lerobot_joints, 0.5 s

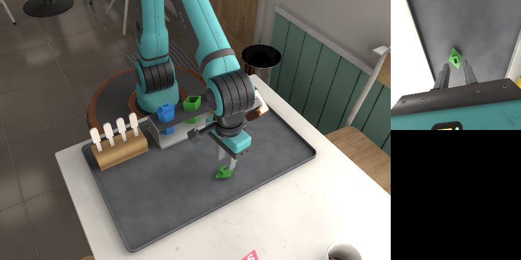R joints 12 6 110 0 64 -104, 668 -130 62, 0 0 -100, -100 -4 0, 30. Camera 1082 -497 770, -56 38 -73, 57 82 -2
{"j1.pos": 12.1, "j2.pos": 5.8, "j3.pos": 110.1, "j4.pos": 0.0, "j5.pos": 63.9, "j6.pos": -104.3, "grip.pos": 27}

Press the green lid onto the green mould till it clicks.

{"j1.pos": 12.0, "j2.pos": 6.8, "j3.pos": 111.7, "j4.pos": 0.0, "j5.pos": 61.3, "j6.pos": -104.2, "grip.pos": 27}
